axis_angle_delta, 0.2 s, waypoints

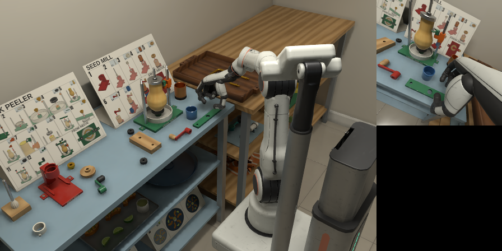R 532 -268 50, 3 22 -97, 100 0 3, 24, tips 23 35 155, 24 98 156, 9 62 105, -14 57 94, -30 56 84. Base. Camera -325 853 985, 53 -60 -59, -77 -64 -4

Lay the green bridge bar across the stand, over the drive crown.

position: -0.2 -0.3 -0.4; rotation: -0.50 0.06 0.86 1.8; gripper: 2.4; thumb: 0.0 0.0 0.0; index: 0.0 0.0 0.0; middle: 0.0 0.0 0.0; little: 0.0 0.0 0.0
base: 0.0 0.0 0.0
